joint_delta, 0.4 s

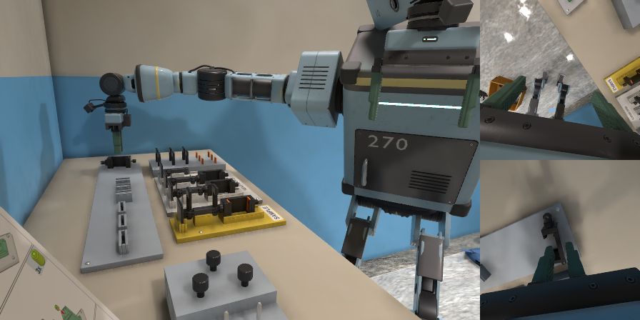R joints -32 97 55 33 100 -87 -2, 316 -836 60, 1 0 -100, -75 -66 0, 20. L joints 147 12 -86 94 115 -98 84, 432 -4 250, 0 0 -100, 0 -100 0, 110. Torso joints 342. Base. Camera 969 -13 300, -84 -47 -27, -49 87 2

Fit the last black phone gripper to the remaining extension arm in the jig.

R489499496506508512504500 B500500500
